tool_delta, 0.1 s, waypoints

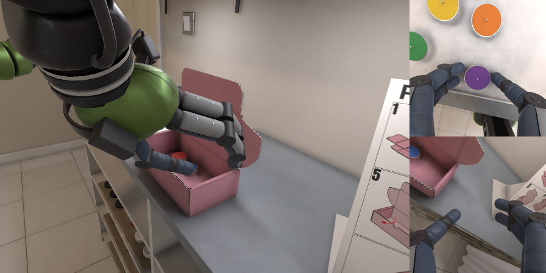R 9 140 239, 63 66 40, 78 -55 -30, 50, tips 0 -34 145, 12 33 147, -12 33 146. L -263 290 740, 14 98 15, 72 1 -69, 41, tips 0 28 145, 12 -27 147, -12 -34 146. Base. Camera 313, 2 42 91, 100 -5 0

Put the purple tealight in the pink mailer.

R500500500500500500499t500500500i500500500m500500500 L499501501499501500491t500493500i500506500m500500501 B500500500
